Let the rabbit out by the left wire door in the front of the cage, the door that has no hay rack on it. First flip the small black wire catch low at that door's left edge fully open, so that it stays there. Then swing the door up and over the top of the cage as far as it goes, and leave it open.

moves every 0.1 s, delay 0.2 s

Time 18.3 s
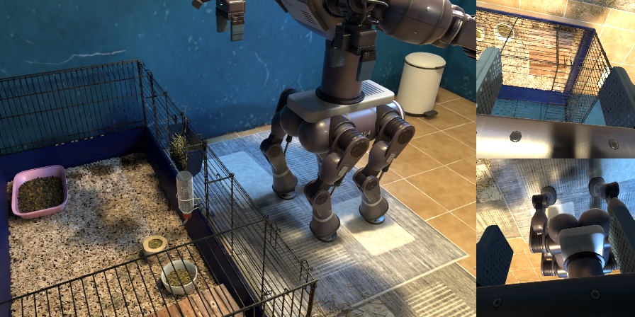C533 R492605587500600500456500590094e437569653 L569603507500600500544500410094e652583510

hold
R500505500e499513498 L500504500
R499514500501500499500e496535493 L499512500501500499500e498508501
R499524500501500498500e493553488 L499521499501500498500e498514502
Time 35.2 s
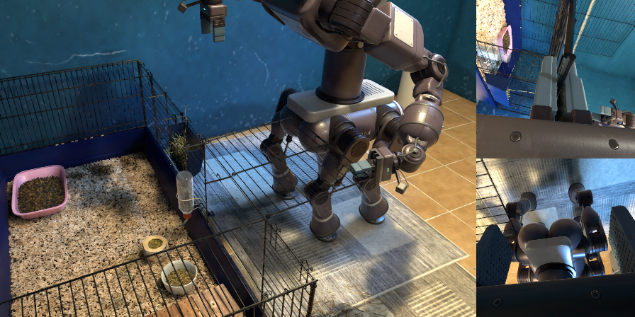C533 R477616618500600500456500590094e428582689 L585684515403513481488401494004e659635594

L500485499498499505500
L498473498497499509500
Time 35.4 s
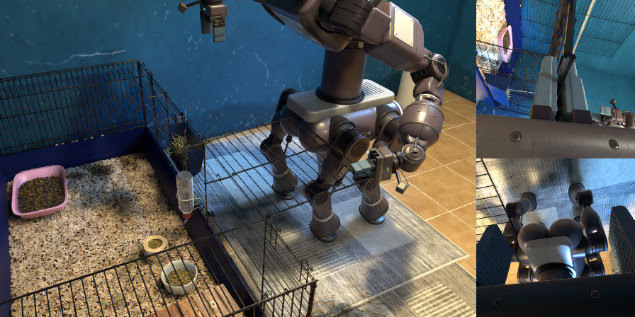C533 R477616618500600500456500590094e428582689 L585684515403513481488401494004e660635594

L496462497495500512500e500498506
L492451495494500515500e501498502
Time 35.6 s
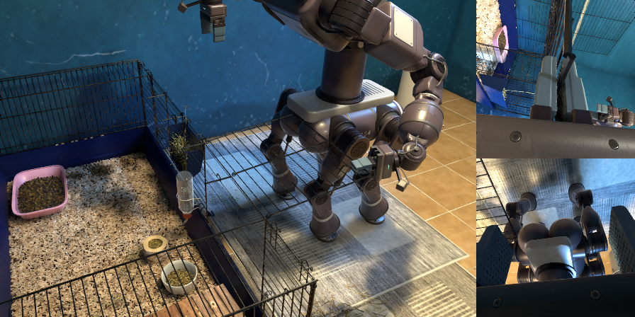C533 R477616619500600500456500590094e428582689 L585680515402509480492400496004e659635595

L488446494493500517500e497504502
L484445492492499518500e492511502
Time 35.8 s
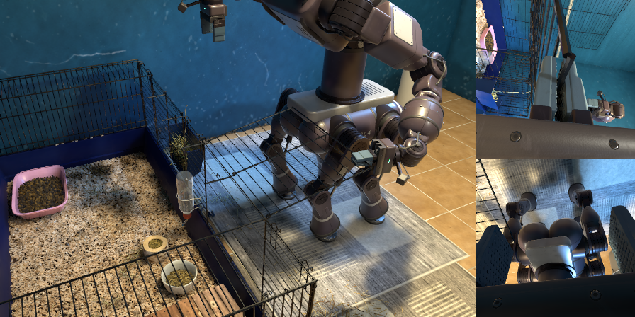C533 R477616619500600500456500590094e428582689 L584672514402500480500400500004e659635597

L481446491492499520500e486520500
L478449489491500521500
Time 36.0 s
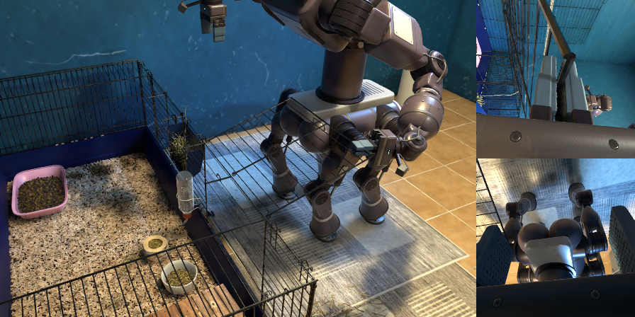C533 R477616619500600500456500590094e428583688 L582661513403489480510401505005e660634597

L475451488492500519500
L471452486493500518500
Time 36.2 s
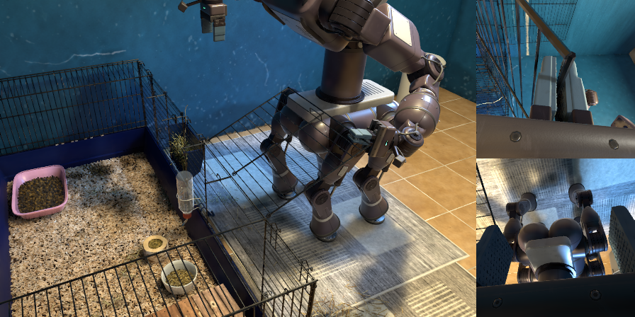C533 R477615619500600500456500590094e428582688 L578650511405474481524404512005e657637597

L467453484493500518500
L464456483493501517500
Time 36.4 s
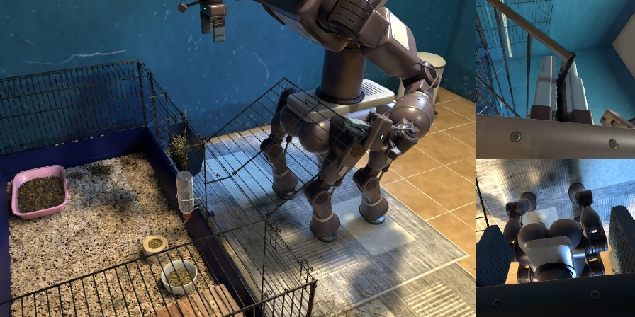C533 R477616619500600500456500590094e428582688 L573639509409461483536408518005e654643595

L460460481494501516500
L457464480496501512500
